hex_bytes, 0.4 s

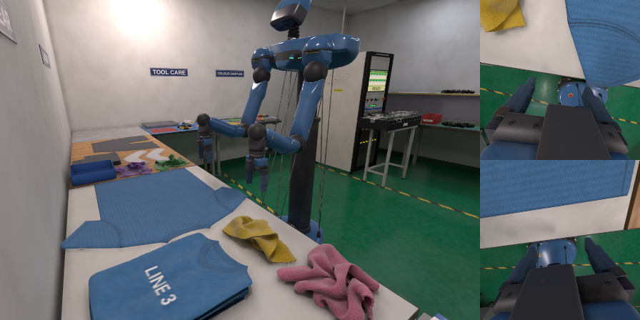R -202 405 1351, 0 100 0, -58 0 81, 94. L 66 405 962, -1 100 -3, -52 2 85, 94. Base. Camera 1278, 0 29 96, 100 1 0

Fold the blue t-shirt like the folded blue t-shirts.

8FA99580A8027F95041B470E8E5806995987A24131800800800
